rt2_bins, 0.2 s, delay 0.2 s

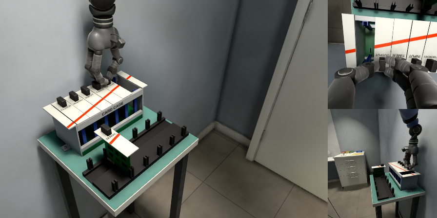R 916 -100 146, 0 6 -100, 5 100 6, 9, tips 0 -16 175, 15 15 177, -15 14 177. Camera 275 429 652, 46 -63 -62, -78 -62 4

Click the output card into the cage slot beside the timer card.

0 128 128 129 128 128 128 255 128 128 128 128 128 128 128 128 128
